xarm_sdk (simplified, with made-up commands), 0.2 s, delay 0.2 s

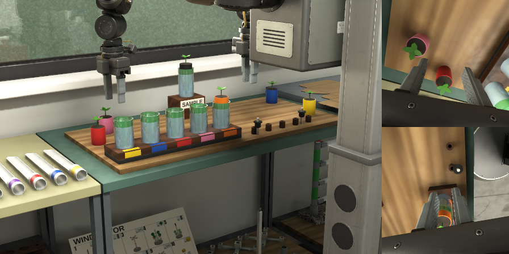R 401 -48 184, 1 0 -100, -100 -9 -1, 22. L 594 303 139, -1 0 -100, -99 -13 1, 56. Base. Camera -857 986 518, 80 -52 -29, -55 -84 -1
right.set_servo_cartesian([400.9, -48.2, 183.7, -179.6, 0.2, -84.7])
right.set_gripper_position(172)
left.set_servo_cartesian([593.8, 303.0, 139.1, 179.4, -0.1, -82.6])
left.set_gripper_position(430)
base.move(0.0, 0.0, 0.0)

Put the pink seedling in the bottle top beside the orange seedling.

right.set_servo_cartesian([388.9, -146.9, 142.2, -179.9, 0.0, -84.7])
left.set_servo_cartesian([651.8, 310.0, 116.8, 179.9, 0.1, -82.6])
